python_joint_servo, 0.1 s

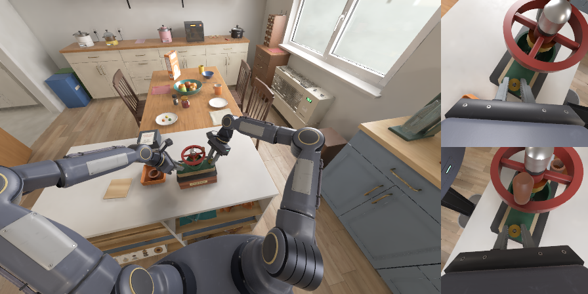R joints 27 63 59 79 -37 74 -83, 509 -69 120, -25 50 -83, 90 44 0, 26. L joints 27 40 40 105 -31 31 -38, 508 88 122, 24 -49 -84, -90 -43 0, 24. Torso joints 505. Base. Camera 52 -18 718, 66 -15 -73, -22 -98 0
right.servo_j([0.472, 1.098, 1.021, 1.371, -0.643, 1.297, -1.440])
right.gripper.move(0.026)
left.servo_j([0.463, 0.697, 0.704, 1.833, -0.542, 0.536, -0.672])
left.gripper.move(0.024)
torso.move(0.505)
base.move(0.000, 0.000, 0.000)

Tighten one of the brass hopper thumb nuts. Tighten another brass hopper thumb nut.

right.servo_j([0.526, 1.026, 0.998, 1.498, -0.629, 1.108, -1.246])
right.gripper.move(0.017)
left.servo_j([0.540, 0.801, 0.825, 1.725, -0.524, 0.730, -0.930])
left.gripper.move(0.014)
